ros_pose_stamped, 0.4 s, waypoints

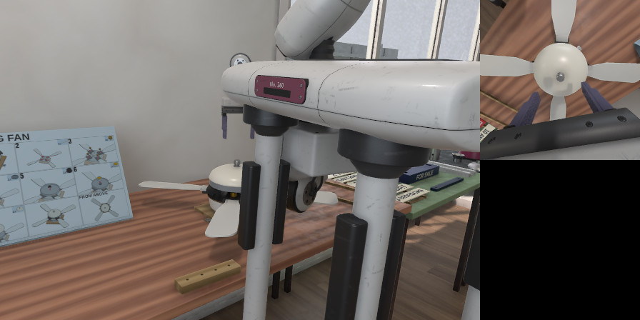R 579 -14 275, 0 0 -100, 28 96 0, 80. Base. Camera -446 485 490, 87 -43 -25, -43 -90 4
pose: {position: {x: 0.5789, y: -0.0143, z: 0.2753}, orientation: {x: -0.141, y: -0.990, z: 0.002, w: 0.001}}
gripper: {position: 0.0803}
base: {forward: 0.0000, left: 0.0000, turn_left: 0.000}

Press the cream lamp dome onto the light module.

finished: true
